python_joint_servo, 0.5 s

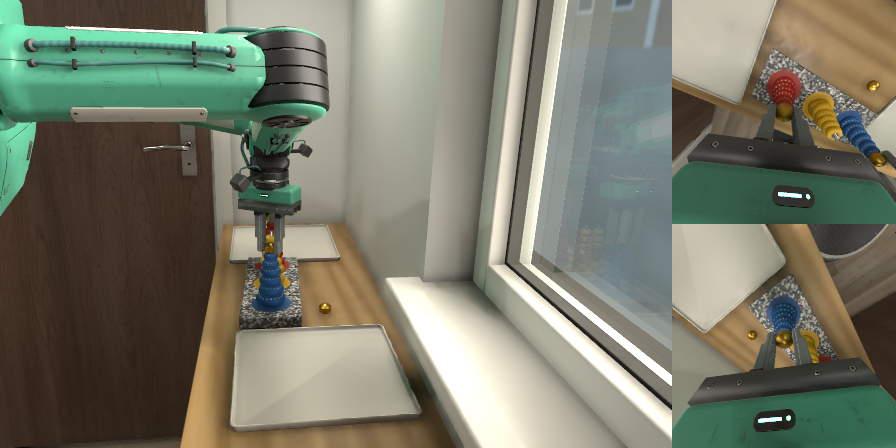R joints 91 7 -109 90 -89 70 -149, 536 65 151, -1 0 -100, -79 61 1, 24. L joints 70 48 -81 100 76 -87 -124, 586 261 151, 0 0 -100, 9 -100 0, 24. Torso joints 702. Base. Camera 304 -922 516, 33 89 -30, 94 -34 2
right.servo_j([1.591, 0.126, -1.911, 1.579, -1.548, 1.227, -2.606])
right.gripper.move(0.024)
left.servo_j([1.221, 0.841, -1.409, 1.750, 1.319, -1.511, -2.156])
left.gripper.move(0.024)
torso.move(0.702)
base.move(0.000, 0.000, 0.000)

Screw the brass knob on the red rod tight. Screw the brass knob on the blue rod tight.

right.servo_j([1.602, 0.129, -1.926, 1.584, -1.542, 1.207, -1.475])
right.gripper.move(0.014)
left.servo_j([1.221, 0.838, -1.407, 1.750, 1.322, -1.507, -2.155])
left.gripper.move(0.015)
